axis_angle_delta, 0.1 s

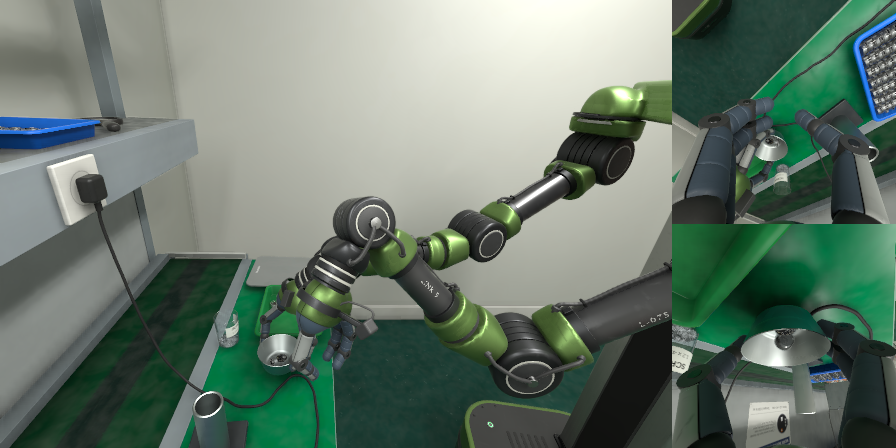R 785 191 42, 21 46 -86, -91 41 0, 70, tips 0 -44 145, 12 42 146, -12 45 146. L 677 302 151, 0 0 -100, 60 80 0, 23, tips 0 21 145, 12 -20 147, -12 -20 147. Camera 620 667 554, 12 -91 -40, -99 -14 4

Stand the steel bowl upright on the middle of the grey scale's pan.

right position: 0.6 -1.9 3.3; gripper: 5.6; thumb: 0.0 1.0 -0.1; index: 0.0 -0.7 -0.1; middle: 0.0 -1.0 -0.1
left gripper: 2.3; thumb: 0.0 0.0 0.0; index: 0.0 -0.1 0.0; middle: 0.0 0.1 0.0
